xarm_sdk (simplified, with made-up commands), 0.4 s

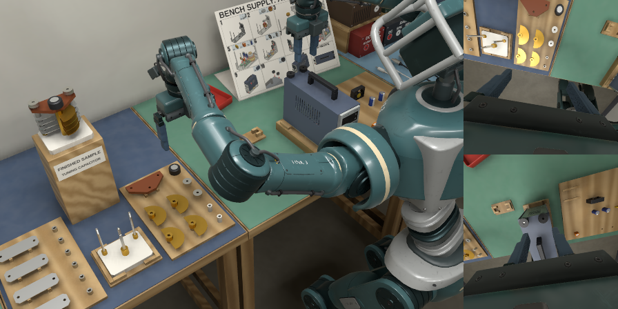R 472 -14 248, 0 0 -100, 0 -100 0, 45. L 344 446 273, 0 0 -100, 0 -100 0, 110. Base. Camera -459 839 1001, 63 -40 -67, -57 -82 -4
right.set_servo_cartesian([472.4, -14.0, 247.6, 179.9, 0.2, 0.0])
right.set_gripper_position(348)
left.set_servo_cartesian([343.6, 445.7, 273.0, -180.0, -0.1, 0.1])
left.set_gripper_position(850)
base.move(0.0, 0.0, 0.0)

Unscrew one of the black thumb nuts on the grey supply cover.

right.set_servo_cartesian([490.9, -23.0, 228.7, 179.9, 0.0, 0.1])
right.set_gripper_position(295)
left.set_servo_cartesian([343.6, 445.6, 272.6, -180.0, -0.1, 0.1])
